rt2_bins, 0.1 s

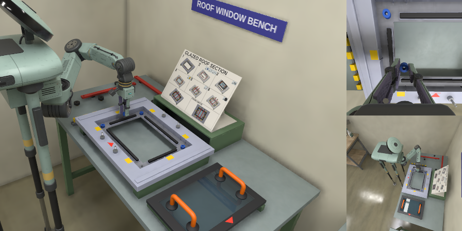R 525 -94 149, 0 1 -100, 0 -100 -1, 20. Base. Camera -146 -1204 953, 57 63 -53, 78 -62 8

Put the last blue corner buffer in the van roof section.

0 123 110 128 128 128 128 231 128 128 128
